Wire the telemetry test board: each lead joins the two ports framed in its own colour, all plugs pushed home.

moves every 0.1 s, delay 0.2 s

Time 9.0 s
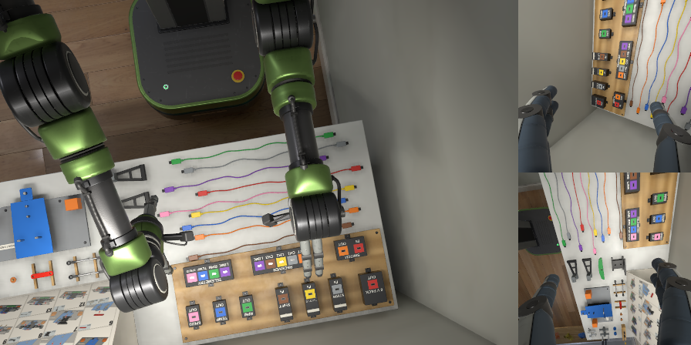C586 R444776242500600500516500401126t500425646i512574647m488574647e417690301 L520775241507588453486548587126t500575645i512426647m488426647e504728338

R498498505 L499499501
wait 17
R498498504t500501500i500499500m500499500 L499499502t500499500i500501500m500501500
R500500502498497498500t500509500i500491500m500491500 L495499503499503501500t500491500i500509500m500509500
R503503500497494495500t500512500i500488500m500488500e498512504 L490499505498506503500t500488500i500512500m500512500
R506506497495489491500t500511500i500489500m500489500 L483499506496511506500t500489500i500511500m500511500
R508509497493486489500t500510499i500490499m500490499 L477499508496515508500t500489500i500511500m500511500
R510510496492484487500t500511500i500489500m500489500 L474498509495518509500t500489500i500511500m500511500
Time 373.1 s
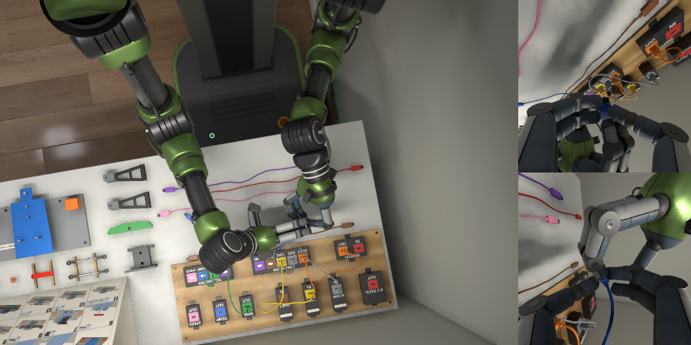C586 R523815247593526527524403510013t500484630i512515630m488515630e442812308 L522817248482573434576467443007t500513628i512489631m488488630e541817371

Rt500501500i500495500m500495500 Lt500494497i500506496m500505497
Ri500495500m500495500 Lt500496498i500505497m500504498
Ri500495500m500495500
Ri500495500m500496500
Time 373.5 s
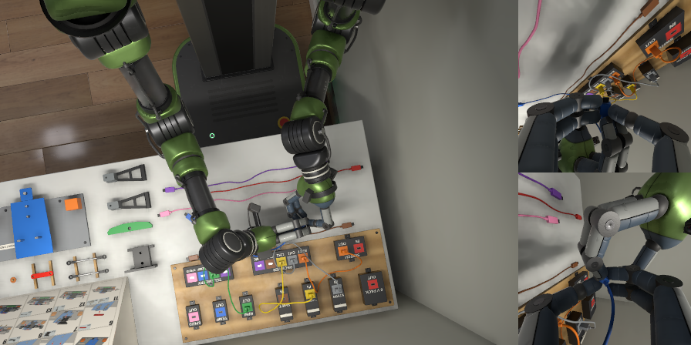C586 R523815247593526526524403510005t500488630i512512631m488510631e442812308 L522818248482573434576467443007t500513628i512489631m488488630e541817372

Rt500505497i500497498m500498498
Rt500512492i500493495m500494495
Rt500517487i500489492m500490493
Ri500488492
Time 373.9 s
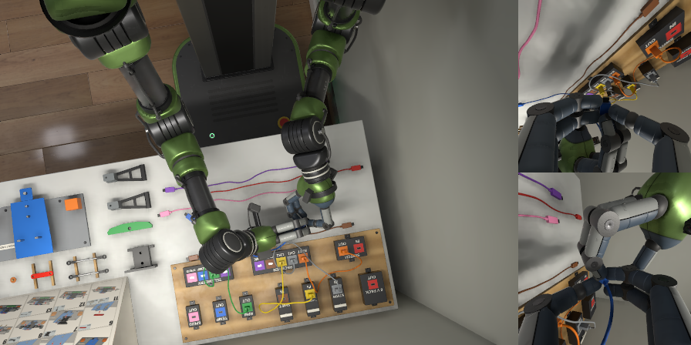C586 R523815247593526526524403510001t500488630i512508631m488505630e442812308 L522818248482573434576467443008t500513628i512489631m488488630e541817372

Rt500514490i500486492m500493496
Rt500514491i500485491 Lt500494497i500506497
Ri500484490 Lt500495498i500505497
Rt500515490m500494496 Lt500494497i500506497
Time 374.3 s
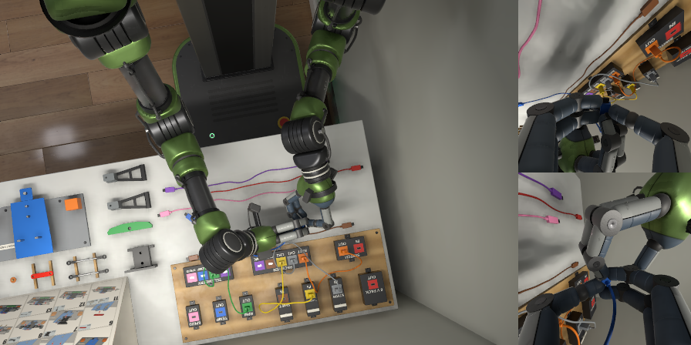C586 R523816247593526526524403510000t500492627i512509630m488499626e442812308 L522817248482573434576467443008t500514628i512489630m488488630e541817372

Rt500517488i500481488m500492495 Lt500493496i500506496m500505497
R499498501t500519485i500480486m500490493 Lt500492496i500507496m500506497
Rt500521483i500478484m500489492
Rt500521482i500477483m500489491
Rt500522482i500476483m500489491
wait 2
L500499501
hold
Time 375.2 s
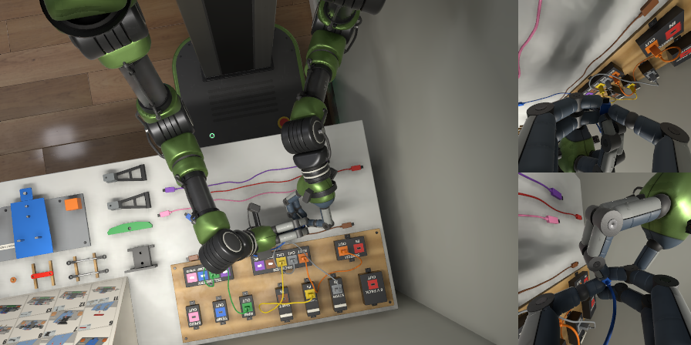C586 R523815247593526526524403510000t500493627i512509631m488497626e442812308 L522817248482573434576467443008t500513628i512489630m488489630e541817371

Ri500475482m500489491
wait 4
Rt500521482m500490491
Ri500475480
Rt500520482m500491491 Lt500496498i500504498m500503499
Rt500521483m500490491 L500501501500501500500t500501500i500501500m500501500
L501502501499504498500t500502500i500499500m500499500
L502503500499510494500t500503500i500497500m500497500
R500499501 L503503500498516491500i500496500m500497500
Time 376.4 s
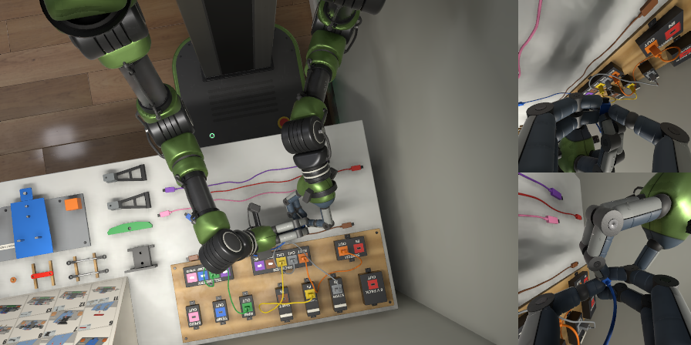C586 R523815247593526526524403510000t500493627i512509631m488497626e442812308 L522817248482573434575467443008t500514628i512489630m488488631e540817371

L504503500497519489500t500502500
Rt500519486m500490492 L504503501497521489500t500501500i500497500m500497500
Rt500516489i500477482m500493494 L504503501497521489500t500501501
Rt500513493i500479485m500495496 L504502501497519490500i500498500
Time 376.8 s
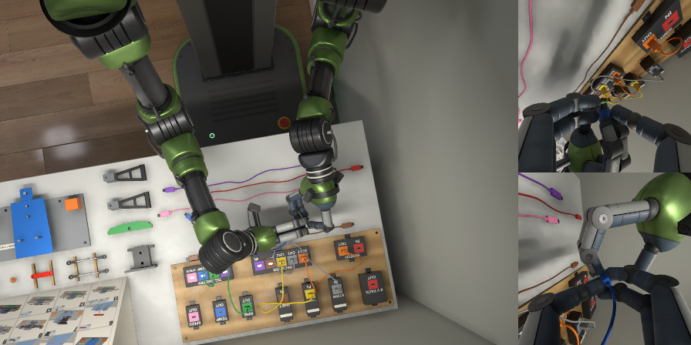C586 R523815247593526526524403510000t500493627i512510631m488497626e442812308 L523818248478574436563461433014t500517628i512485630m488485631e540816374

Rt500510496i500482487m500498498 L503501500498516491500
Rt500507498i500483488m500499499 L502500500498511494500
hold
hold
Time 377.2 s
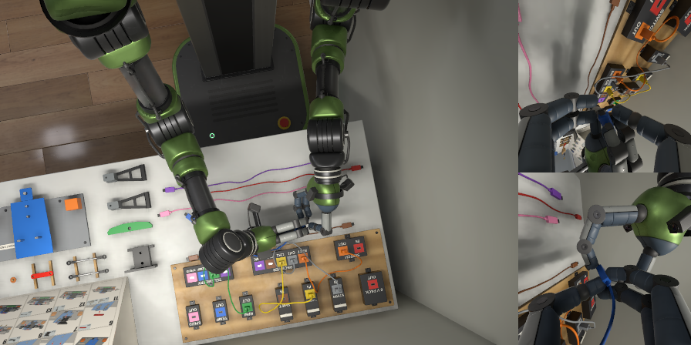C586 R523815247593526526524403510000t500493628i512510631m488497627e442812308 L524820248473575440541452422017t500518629i512483630m488483631e538816377

hold
Lt500495500i500505500m500505500
hold
Li500505500m500505500
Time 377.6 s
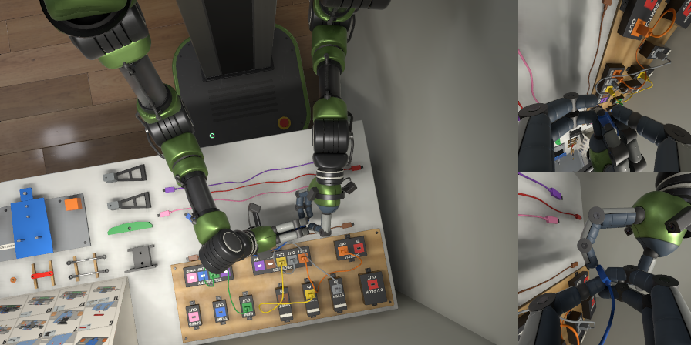C586 R523815247593526526524403510000t500493629i512509631m488498628e442812308 L524820248472575440536451421018t500518629i512483630m488483631e538816377

Li500502500m500502500
Lt500496497i500503498m500504497
Lt500490493i500507496m500508495
L500499501t500493495i500505497m500506496
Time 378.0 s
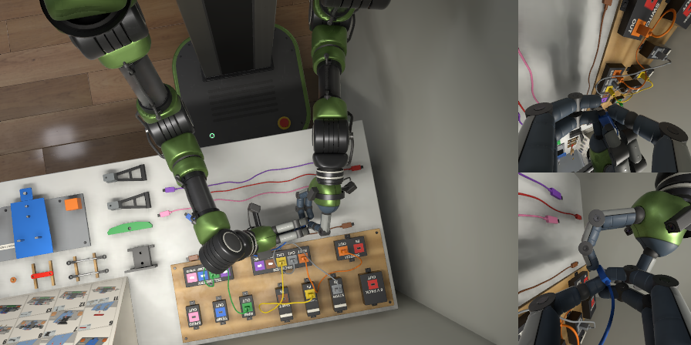C586 R523815247593526526524403510000t500493629i512509631m488498628e442812308 L524820248472575440536451421009t500513629i512488630m488487631e538816377

Lt500494497i500504498m500507497
Rt500509496i500482486m500496497 Li500501500
Rt500508496i500483486m500497497 Lt500496498
Lt500496498
